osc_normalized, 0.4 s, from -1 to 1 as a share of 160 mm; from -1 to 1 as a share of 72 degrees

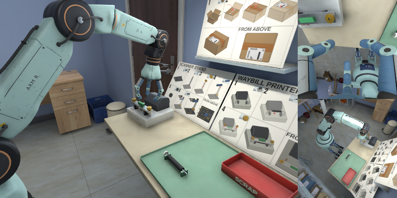R 525 81 195, -13 15 -98, -66 -75 -3, 62, tips 0 -39 147, 34 19 146, -34 19 146. Base. Camera 32 -499 488, 60 70 -37, 75 -67 -5

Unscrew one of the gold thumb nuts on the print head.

[0.232, 0.251, -0.145, -0.096, -0.040, -0.194, 0.13, 0.000, 0.000, 0.000, 0.000, 0.000, 0.000, 0.000, 0.000, 0.000, 0.000, 0.000, 0.000]
